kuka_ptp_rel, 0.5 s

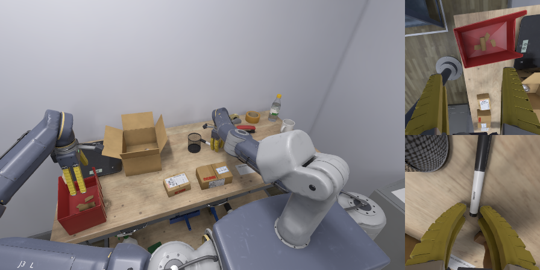R joints 85 -22 106 37 52 90 -80, 792 -159 9, 0 0 -100, 63 -78 0, 27. L joints 102 75 -86 107 -131 131 -101, 480 507 258, 0 0 -100, 100 8 0, 110. Camera -131 252 870, 75 -25 -61, -28 -96 5

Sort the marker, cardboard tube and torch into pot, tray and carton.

R: PTP_REL {A1 -0.09, A2 0.05, A3 -0.03, A4 -0.05, A5 0.01, A6 -0.06, A7 0.04}
R: GRIP(8.7)
